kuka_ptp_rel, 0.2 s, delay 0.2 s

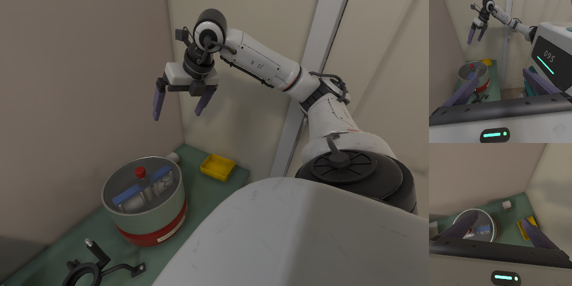R joints 60 83 -32 116 -100 92 56, 466 -436 343, 51 -7 -85, -42 -89 -18, 128. L joints 48 35 -11 125 -65 89 -8, 314 52 425, -12 -90 -42, -98 6 16, 128. Torso joints 392. Base. Camera 115 -74 595, 42 -68 -60, -86 -52 0

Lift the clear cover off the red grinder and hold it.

R: PTP_REL {A1 -0.10, A2 1.66, A3 -3.69, A4 0.55, A5 -2.68, A6 -1.65, A7 6.33}
L: PTP_REL {A1 0.35, A2 -0.04, A3 -0.05, A4 -0.13, A5 0.10, A6 0.03, A7 0.20}
SET_torso({t1 -1.6})
